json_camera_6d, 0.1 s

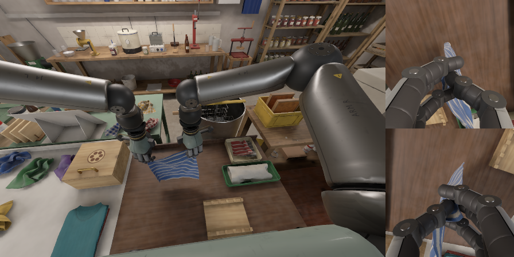R -4 107 585, 2 68 73, 46 64 -62, 0, tips 0 -4 144, 23 -4 142, 0 12 150, -23 -4 143. L -196 125 565, -1 69 72, 23 -70 68, 0, tips 0 3 143, 23 7 143, 0 -12 150, -23 5 143. Base. Camera 778, 0 -69 -73
{"right": {"position": [-0.004, 0.107, 0.585], "rotation": [0.888, -0.349, 0.300, 0.459, 0.640, -0.616], "gripper": 0.000, "thumb": [0.000, -0.004, 0.144], "index": [0.023, -0.004, 0.142], "middle": [0.000, 0.012, 0.150], "ring": [-0.023, -0.004, 0.143]}, "left": {"position": [-0.196, 0.125, 0.565], "rotation": [-0.973, -0.176, 0.150, 0.230, -0.699, 0.677], "gripper": 0.000, "thumb": [0.000, 0.003, 0.143], "index": [0.023, 0.007, 0.143], "middle": [0.000, -0.012, 0.150], "ring": [-0.023, 0.005, 0.143]}, "base": [0.000, 0.000, 0.000]}

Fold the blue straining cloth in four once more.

{"right": {"position": [-0.004, 0.111, 0.588], "rotation": [0.873, -0.378, 0.308, 0.486, 0.623, -0.613], "gripper": 0.000, "thumb": [0.000, 0.010, 0.136], "index": [0.023, -0.005, 0.142], "middle": [0.000, -0.007, 0.142], "ring": [-0.023, -0.005, 0.143]}, "left": {"position": [-0.198, 0.129, 0.568], "rotation": [-0.977, -0.181, 0.113, 0.208, -0.698, 0.686], "gripper": 0.000, "thumb": [0.000, -0.009, 0.137], "index": [0.023, 0.007, 0.143], "middle": [0.000, 0.006, 0.143], "ring": [-0.023, 0.006, 0.143]}, "base": [0.000, 0.000, 0.000]}
